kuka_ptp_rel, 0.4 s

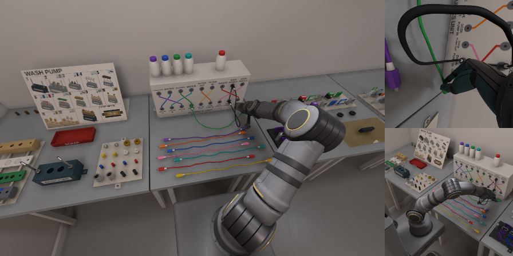R joints 57 45 36 98 1 -2 -91, 580 -237 55, 34 -55 -77, 82 57 -5, 0, tips 13 30 105, 14 45 106, 6 37 56. Torso joints 569. Base. Head -10 51. Camera 15 145 675, 62 -11 -78, -17 -98 0

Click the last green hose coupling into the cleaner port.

PTP_REL {A1 -17.03, A2 -10.84, A3 -18.09, A4 -2.33, A5 10.09, A6 11.12, A7 16.82}
SET_thumb({thumb_x -0.1, thumb_y 1.1, thumb_z 0.5})
SET_middle({middle_x 1.0, middle_y 0.0, middle_z 0.6})
